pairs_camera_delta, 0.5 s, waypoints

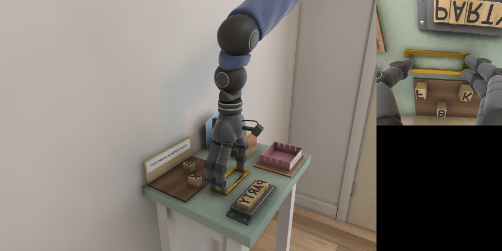R 113 131 724, 5 93 35, -61 31 -73, 100, tips 0 -64 177, 15 59 178, -15 59 178. Camera 409, -5 -93 -36

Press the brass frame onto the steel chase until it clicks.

position x=-1 y=-18 z=-5 rotation rx=+0.3 ry=+0.1 rz=-0.3 grip=-15 thumb thumb_x=+0 thumb_y=+20 thumb_z=+0 index index_x=+0 index_y=-17 index_z=+0 middle middle_x=+0 middle_y=-17 middle_z=+0
